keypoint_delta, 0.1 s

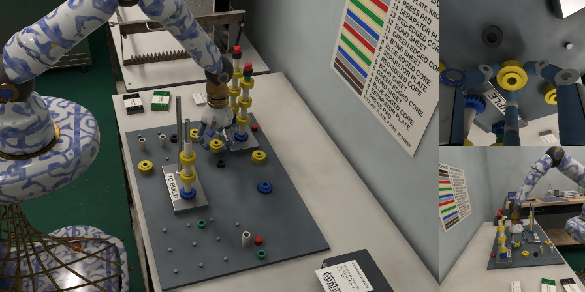R 27 866 969, 1 100 0, -74 1 67, 33, tips 0 -26 146, 23 12 146, -19 11 147. Base. Camera 913, 3 67 74, 100 -4 0

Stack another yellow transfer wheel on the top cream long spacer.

R499453489485501509509500493t500510497i487493494m514492493
